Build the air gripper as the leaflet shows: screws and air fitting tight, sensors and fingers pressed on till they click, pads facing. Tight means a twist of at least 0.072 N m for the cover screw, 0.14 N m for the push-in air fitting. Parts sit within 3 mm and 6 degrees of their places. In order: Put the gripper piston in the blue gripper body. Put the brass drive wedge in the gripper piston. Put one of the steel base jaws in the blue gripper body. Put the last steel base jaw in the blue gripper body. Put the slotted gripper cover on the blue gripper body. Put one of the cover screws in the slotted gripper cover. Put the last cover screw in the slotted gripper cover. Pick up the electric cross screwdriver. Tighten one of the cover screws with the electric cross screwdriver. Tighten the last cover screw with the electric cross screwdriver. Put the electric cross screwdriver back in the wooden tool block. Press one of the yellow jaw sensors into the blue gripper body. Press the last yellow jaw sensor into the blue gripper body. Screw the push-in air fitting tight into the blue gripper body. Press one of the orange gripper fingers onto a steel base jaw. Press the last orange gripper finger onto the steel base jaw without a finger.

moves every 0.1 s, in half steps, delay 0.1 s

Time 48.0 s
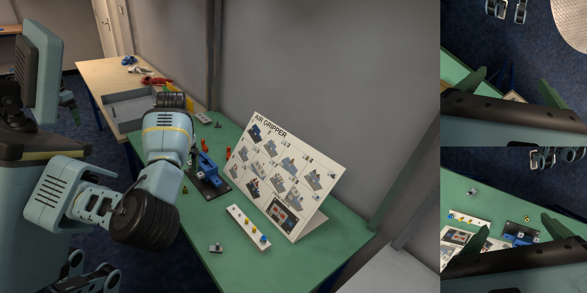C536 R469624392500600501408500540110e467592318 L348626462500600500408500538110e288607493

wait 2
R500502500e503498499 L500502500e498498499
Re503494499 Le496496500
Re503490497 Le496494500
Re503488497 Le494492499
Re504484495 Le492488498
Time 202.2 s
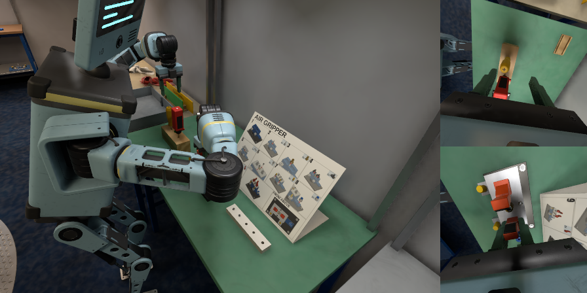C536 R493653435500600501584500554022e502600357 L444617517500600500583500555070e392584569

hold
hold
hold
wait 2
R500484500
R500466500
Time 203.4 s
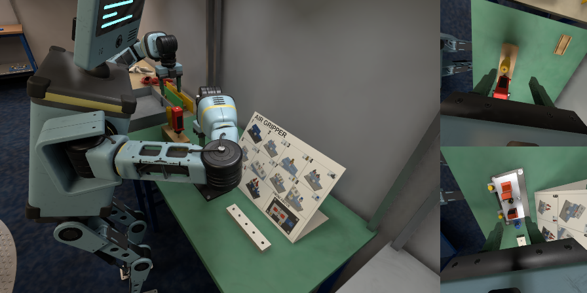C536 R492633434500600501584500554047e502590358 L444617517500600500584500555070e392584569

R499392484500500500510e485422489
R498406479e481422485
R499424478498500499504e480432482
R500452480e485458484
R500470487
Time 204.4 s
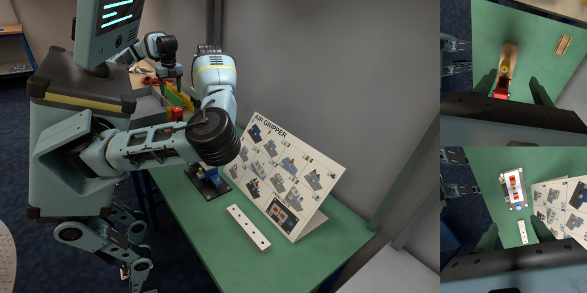C536 R492603428500600500584500554070e497568353 L444617517500600500584500555070e392584569

R500500500
hold
hold
hold
hold
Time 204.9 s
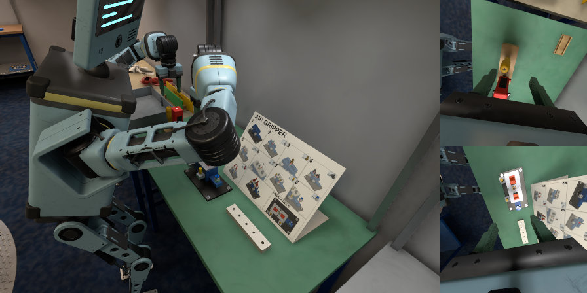C536 R492603428500600500584500554070e497568353 L444617517500600500584500555070e392584569

done
